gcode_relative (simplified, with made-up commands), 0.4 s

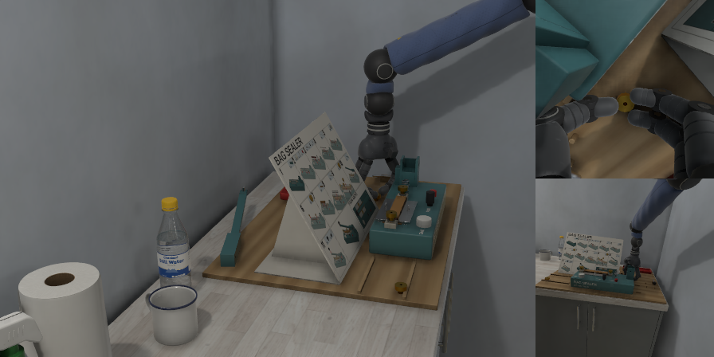R 833 -454 29, 0 0 -100, 59 80 0, 12, tips 0 -19 159, 15 16 160, -15 15 160. Base. Camera 119 1112 657, 54 -78 -32, -83 -56 -3

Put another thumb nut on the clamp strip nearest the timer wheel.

G91 G1 X0.1 Y-0.2 Z49.4 A0.0 B0.0 C0.0 S0.0
